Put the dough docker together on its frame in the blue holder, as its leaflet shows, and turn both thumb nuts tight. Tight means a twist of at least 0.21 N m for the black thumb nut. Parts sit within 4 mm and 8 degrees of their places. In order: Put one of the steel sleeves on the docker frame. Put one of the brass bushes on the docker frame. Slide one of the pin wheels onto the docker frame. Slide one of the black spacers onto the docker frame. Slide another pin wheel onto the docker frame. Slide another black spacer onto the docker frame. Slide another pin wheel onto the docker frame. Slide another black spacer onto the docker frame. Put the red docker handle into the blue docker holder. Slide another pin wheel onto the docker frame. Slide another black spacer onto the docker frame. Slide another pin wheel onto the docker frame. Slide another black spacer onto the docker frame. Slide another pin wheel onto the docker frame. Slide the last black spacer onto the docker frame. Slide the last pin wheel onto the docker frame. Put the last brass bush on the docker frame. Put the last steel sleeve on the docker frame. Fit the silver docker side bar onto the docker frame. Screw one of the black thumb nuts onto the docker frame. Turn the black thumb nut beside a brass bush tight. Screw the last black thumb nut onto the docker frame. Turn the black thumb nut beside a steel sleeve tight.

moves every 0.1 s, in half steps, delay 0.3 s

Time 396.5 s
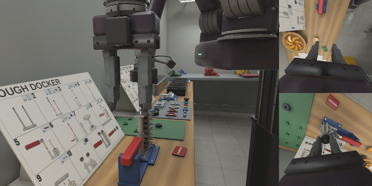C511 R505544402500600500533500406029e533427425 L496520326500600500596500473042e531407350

R502498501499524502500
R502498501500530500500
R503498500498532499500
R503498500500534500500
R504498501500532500500
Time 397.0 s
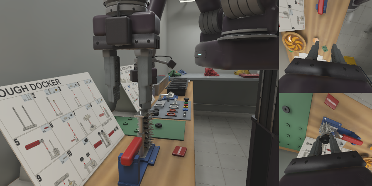C511 R505544402499600500525501403028e533427425 L496520326500600500596500473042e531407350

R504498501497520500500
R503498500497510500500
R503498500500506500500
hold
hold
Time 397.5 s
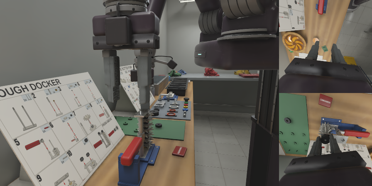C511 R505544403499600500502500400029e533427425 L496520326500600500596500473042e531407350

R503498500500504500512
hold
hold
hold
R502494504
R504472508
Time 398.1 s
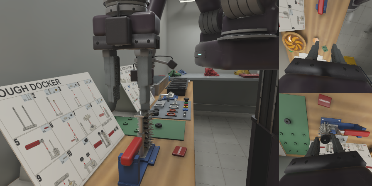C511 R505544402499600500500500400041e533427425 L496520326500600500596500473042e531407350

R505452509501496498500
R508462516507478488500
R512486527514456478500
R514504534511442476500
R513512538504436478500
